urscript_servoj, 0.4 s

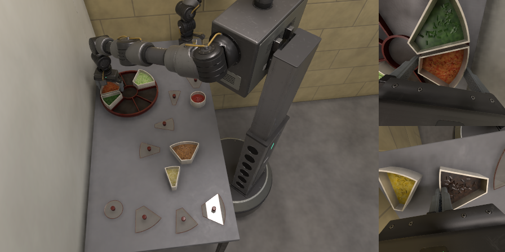R joints 79 12 -123 84 -54 -7 -68, 497 -133 38, 0 0 -100, -77 63 0, 3. L joints 72 11 -110 20 -64 14 48, 646 314 47, 0 0 -100, 85 52 0, 110. Torso joints 915. Base. Camera -325 845 1257, 35 -42 -84, -77 -63 0
servoj([1.3851, 0.2021, -2.1521, 1.4586, -0.9363, -0.1141, -1.1836]) # right
rq_move(248) # right
servoj([1.2506, 0.1872, -1.9127, 0.3565, -1.1234, 0.2440, 0.8311]) # left
rq_move(0) # left
set_torso([0.915])
set_base([0.000, 0.000, 0.0000])

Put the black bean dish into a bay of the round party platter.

servoj([1.4383, 0.2101, -2.1529, 1.5213, -0.9553, -0.0989, -1.1343]) # right
rq_move(254) # right
servoj([1.2867, 0.2774, -1.7995, 0.5411, -1.1760, 0.1120, 0.8686]) # left
set_base([0.000, 0.000, -0.0001])
